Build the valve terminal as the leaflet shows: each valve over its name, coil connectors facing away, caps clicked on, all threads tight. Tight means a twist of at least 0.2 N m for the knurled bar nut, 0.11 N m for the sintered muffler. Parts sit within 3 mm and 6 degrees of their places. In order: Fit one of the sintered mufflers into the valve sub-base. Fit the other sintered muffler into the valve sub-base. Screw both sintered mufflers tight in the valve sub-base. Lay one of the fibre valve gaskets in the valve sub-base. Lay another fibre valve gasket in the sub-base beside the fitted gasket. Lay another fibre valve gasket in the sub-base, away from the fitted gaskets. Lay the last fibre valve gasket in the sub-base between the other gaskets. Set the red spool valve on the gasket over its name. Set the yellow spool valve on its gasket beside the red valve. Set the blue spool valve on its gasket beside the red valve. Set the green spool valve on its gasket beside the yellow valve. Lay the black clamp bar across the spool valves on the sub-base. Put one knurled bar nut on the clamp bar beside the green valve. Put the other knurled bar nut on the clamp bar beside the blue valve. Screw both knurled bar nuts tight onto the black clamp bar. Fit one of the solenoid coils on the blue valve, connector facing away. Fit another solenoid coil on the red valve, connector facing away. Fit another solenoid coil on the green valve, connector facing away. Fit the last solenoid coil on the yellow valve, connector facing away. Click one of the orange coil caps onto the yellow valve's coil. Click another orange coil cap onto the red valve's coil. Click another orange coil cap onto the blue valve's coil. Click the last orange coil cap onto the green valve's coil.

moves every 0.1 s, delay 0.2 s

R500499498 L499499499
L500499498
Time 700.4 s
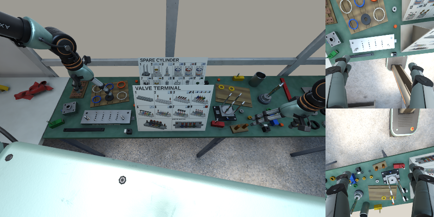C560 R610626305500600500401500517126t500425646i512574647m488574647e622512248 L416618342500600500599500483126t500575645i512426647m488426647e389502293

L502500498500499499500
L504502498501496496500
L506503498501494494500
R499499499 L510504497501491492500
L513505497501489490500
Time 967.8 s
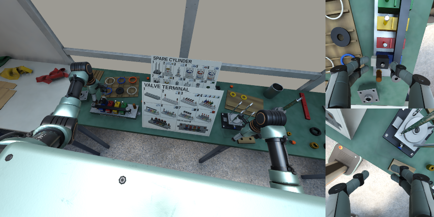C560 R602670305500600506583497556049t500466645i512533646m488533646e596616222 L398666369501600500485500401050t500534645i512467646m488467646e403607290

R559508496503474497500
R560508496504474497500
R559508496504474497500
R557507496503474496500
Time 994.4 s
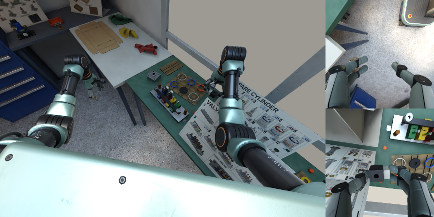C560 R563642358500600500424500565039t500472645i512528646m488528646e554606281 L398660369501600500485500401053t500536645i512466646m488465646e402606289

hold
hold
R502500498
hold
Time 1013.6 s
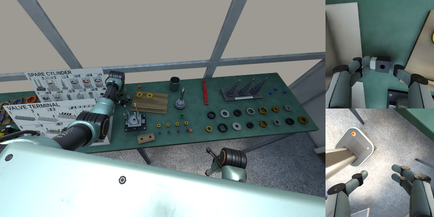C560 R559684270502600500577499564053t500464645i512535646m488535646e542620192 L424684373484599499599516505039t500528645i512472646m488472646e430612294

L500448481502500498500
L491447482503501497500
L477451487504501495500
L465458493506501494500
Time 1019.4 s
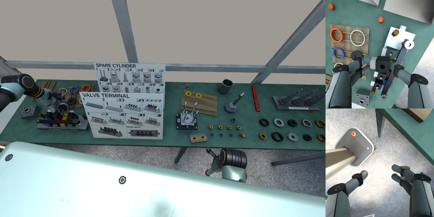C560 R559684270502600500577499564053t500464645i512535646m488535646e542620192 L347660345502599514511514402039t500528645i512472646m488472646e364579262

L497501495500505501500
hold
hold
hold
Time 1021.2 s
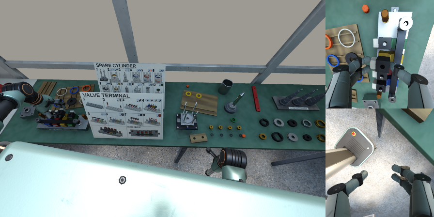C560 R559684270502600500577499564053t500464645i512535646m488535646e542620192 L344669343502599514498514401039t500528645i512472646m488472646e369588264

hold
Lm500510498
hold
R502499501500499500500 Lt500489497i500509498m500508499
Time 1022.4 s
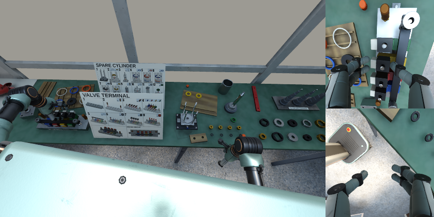C560 R580682285501600500569499572053t500464645i512535646m488535646e576623207 L344670343501599514498514401048t500533645i512468646m488468646e367586263

R546497533501497500500 L501479498
R547498534500495500500
R544502534500490500500
R541505534500484500500
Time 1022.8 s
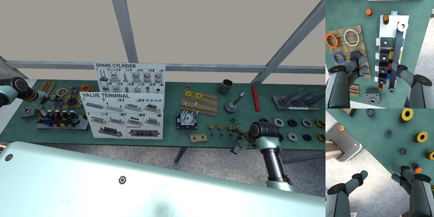C560 R600681300500600500567500575053t500464645i512535646m488535646e590619223 L344659343501599514498514401054t500536645i512465646m488465646e363577262

R534507528501479500500 L500499499
R523507519501479500500
R513504509501486499500
R504501502
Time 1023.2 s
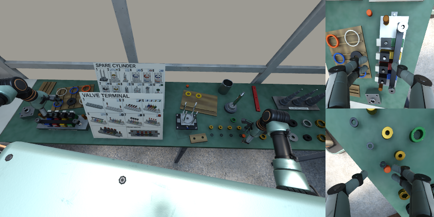C560 R616684313499600500546500589053t500464645i512535646m488535646e594617238 L344659343501599514498514401054t500536645i512465646m488465646e363577261

hold
R500499499500500500500
R500499499
hold
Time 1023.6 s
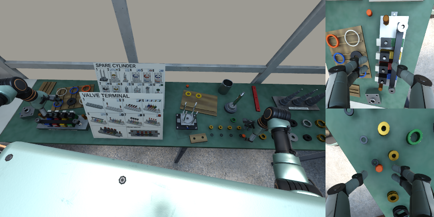C560 R618685315500600500539500592053t500464645i512535646m488535646e594617239 L344659343501599514498514401054t500536645i512465646m488465646e363577262

R500500499t500494503i500506502m500506502
Rt500481504i500519503m500519503
Rt500471502i500531501m500531501
Rt500469498i500530498m500530498
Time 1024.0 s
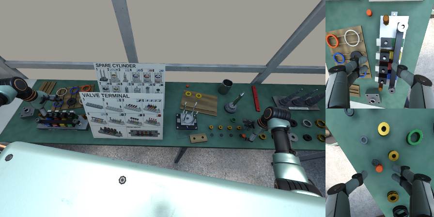C560 R618685315500600500539500592060t500461647i512538648m488538648e593617239 L344659343501599514498514401054t500536645i512465646m488465646e363577261

Ri500522497m500522497
Rt500488497
hold
hold
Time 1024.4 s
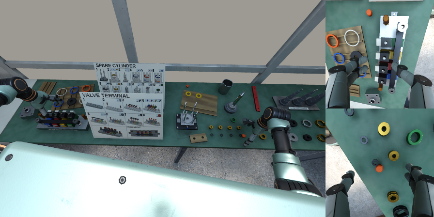C560 R618685315500600500539500592126t500428646i512572647m488572647e593617239 L344659343501599514498514401054t500536645i512465646m488465646e363577262

Rt500504500i500496500m500496500
R501498499t500513500i500488500m500488500
Ri500488500m500488500
Rt500510499i500489499m500489499
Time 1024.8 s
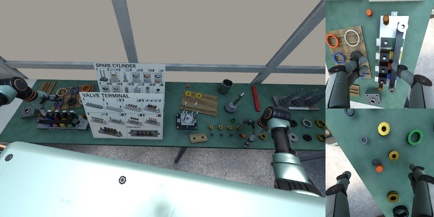C560 R618685315500600500539500592126t500428646i512571647m488571647e594617239 L344659343501599514498514401054t500536645i512465646m488465646e363577262

Rt500507500i500489500m500489500
Rt500505500i500488500m500489500
Rt500505500i500488500m500488500
Rt500506500i500488497m500489498
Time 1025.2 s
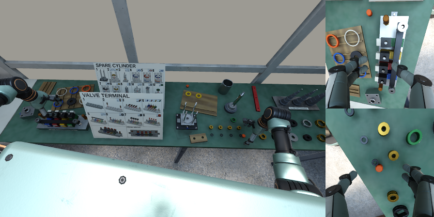C560 R618684315500600500539500592097t500441646i512556647m488556647e594616239 L344659343501599514498514401054t500536645i512465646m488465646e363577262

Rt500507500i500488492m500488493
Rt500508500i500487486m500487487
Rt500509498i500488487m500488486
Rt500509495i500489492m500489491
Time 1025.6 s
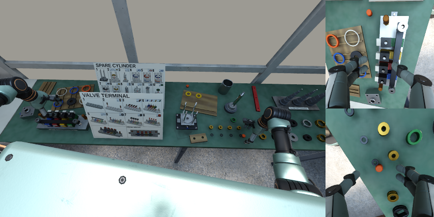C560 R618684315500600500539500592074t500448646i512539641m488540642e594616239 L344659343501599514498514401054t500536645i512465646m488465646e363577262

Rt500509491i500490497m500490496
Rt500510488i500494499m500492499
Rt500512488i500495499
Rt500510493
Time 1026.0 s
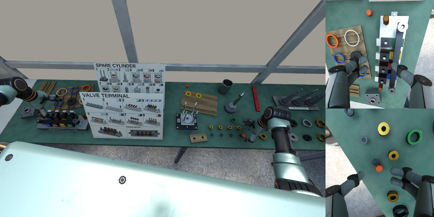C560 R618684315500600500539500592048t500461639i512526631m488526631e594616239 L344659343501599514498514401054t500536645i512465646m488465646e363577262

Rt500507497
Rt500505499
Rt500498502
Rt500503500
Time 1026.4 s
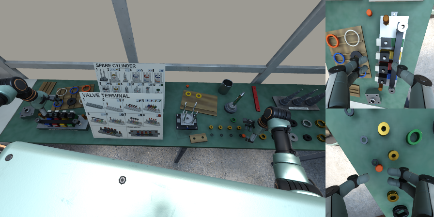C560 R618684315500600500539500592033t500472630i512522630m488523631e594616239 L344659343501599514498514401054t500536645i512465646m488465646e363577262

hold
Rt500504499
hold
R500506498
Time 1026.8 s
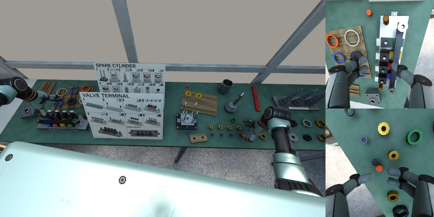C560 R618684315500600500539500592030t500475630i512522630m488523631e594616239 L344659343501599514498514401054t500536645i512465646m488465646e363577262

R501515498
R501521498
R500521499m500499500
R500517499t500504500i500495500m500495500
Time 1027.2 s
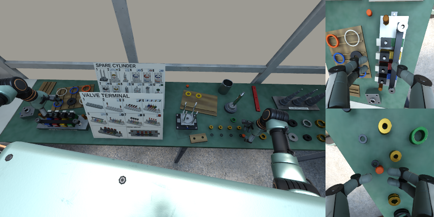C560 R618690314500600500539500592029t500476630i512522630m488523631e592617240 L344659343501599514498514401054t500536645i512465646m488465646e363577262

R501509499m500495500
R501503498t500504500m500495500
Rt500503500i500495501m500495500
R500500499t500503500m500495500
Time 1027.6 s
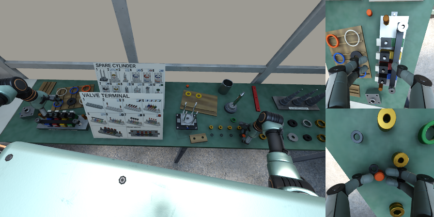C560 R619695314500600500539500592021t500480630i512518630m488518631e591618242 L344659343501599514498514401054t500536645i512465646m488465646e363577261

Rt500503500i500495500m500495500
Rt500504500i500494500m500495500
Rt500499500i500497500m500495500 L509494502500504500500
Rt500501499i500499499m500499499 L522486506499509501500
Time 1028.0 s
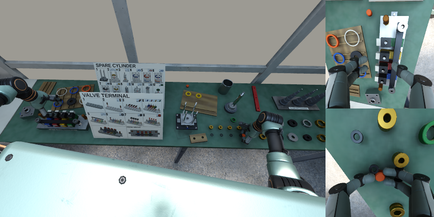C560 R618695314500600500539500592014t500482630i512514631m488513631e591618242 L344659343501599514498514401054t500536645i512465646m488465646e363577262

Rt500503497i500498498m500498498 L536476511499515503500
Rt500506496i500497497m500498497 L548470515498521503500
Rm500497498 L554471518497524503500
Rt500506498i500495498m500496498 L555477521497524503500
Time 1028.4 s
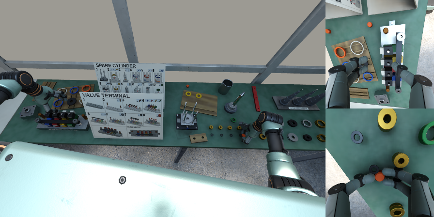C560 R618695314500600500539500592013t500483629i512513631m488512631e591618242 L358651348501599512476512404054t500536645i512465646m488465646e363576263

R500492499t500505499 L555485526496525502500
R500480499 L556493530495525502500
R501473499m500495498 L557499530495525502500
R501472499 L559500528495524502500
